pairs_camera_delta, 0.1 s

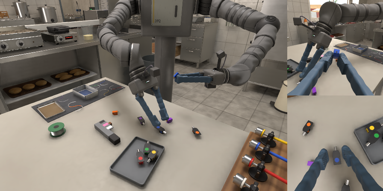R 59 85 605, 42 91 4, -69 35 -63, 32. L 140 -68 675, -99 6 -9, -11 -31 95, 10. Camera 415, -1 -88 -47

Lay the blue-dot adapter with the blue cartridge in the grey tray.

R: position x=+3 y=+10 z=+3 rotation rx=+0.0 ry=+0.1 rz=+0.0 | L: position x=+0 y=+0 z=+0 grip=-10
